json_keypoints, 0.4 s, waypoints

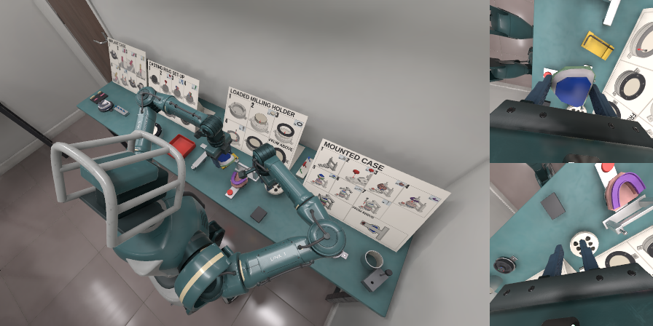R 403 -80 161, 1 1 -100, 21 98 1, 32. L 362 134 177, 1 1 -100, 98 19 1, 71. Base. Camera 122 -375 947, 31 46 -83, 72 -69 -11
{"right": {"points": [402.2, -80.5, 280.6, 397.5, -105.0, 160.4, 408.5, -54.7, 160.8]}, "left": {"points": [360.5, 133.3, 297.2, 406.1, 142.7, 177.7, 317.2, 125.2, 176.8]}, "base": [0.0, 0.0, 0.000]}

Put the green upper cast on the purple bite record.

{"right": {"points": [416.5, -202.8, 282.6, 404.3, -225.2, 162.6, 430.4, -180.8, 162.7]}, "left": {"points": [361.6, 72.8, 265.6, 400.7, 80.1, 146.0, 325.2, 65.2, 145.2]}, "base": [-0.7, -0.2, 0.000]}
